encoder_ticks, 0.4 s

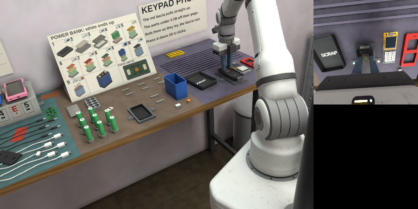R joints 43 33 97 0 50 -24, 464 -384 42, 0 -1 -100, -33 -94 1, 21. Torso joints 409. Base. Camera -193 666 648, 62 -57 -53, -73 -68 -12
2542,2420,3156,2043,2612,1779,21,409,0,0,2048

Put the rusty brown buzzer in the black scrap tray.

2542,2425,3157,2043,2605,1780,13,409,0,0,2048
